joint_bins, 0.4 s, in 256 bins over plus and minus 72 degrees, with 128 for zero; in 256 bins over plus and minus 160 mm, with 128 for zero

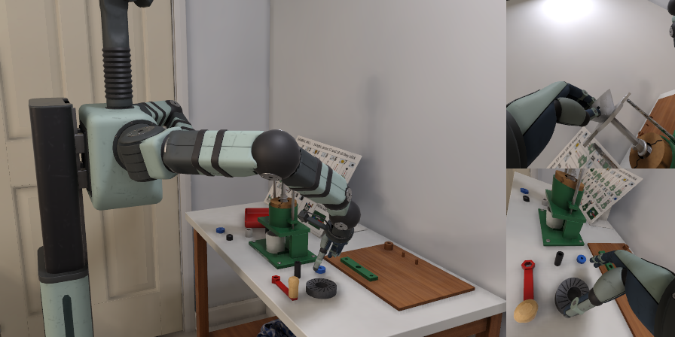R joints 105 56 45 92 20 -26 -78, 494 -239 86, -25 26 -93, 75 66 -2, 81, tips 12 -11 103, 20 89 104, 5 90 105, -8 34 55. L joints 94 50 55 137 -45 43 -119, 481 35 280, 65 -44 -62, -51 35 -79, 0, tips 13 -37 103, 19 -46 105, 5 -45 105, -9 -37 47. Torso joints 710. Base. Camera -131 -1227 609, 39 89 -24, 92 -40 0

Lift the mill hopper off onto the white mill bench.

114 117 128 105 118 102 121 255 128 128 128 128 128 128 128 128 128 128 128 128 158 153 123 136 162 121 159 0 128 128 128 128 128 128 128 128 128 128 128 128 128 128 128 128
